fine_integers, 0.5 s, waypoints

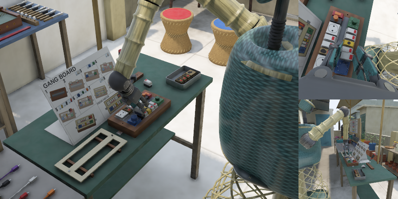R 574 -3 910, -8 -53 -84, -99 14 0, 41. Base. Camera -111 1146 1905, 39 -71 -59, -88 -47 -2
57406,-319,90989,17519,-20095,5068,4054,0,0,0

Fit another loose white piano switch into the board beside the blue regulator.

57443,-172,89638,17551,-20105,5092,3106,3,0,3
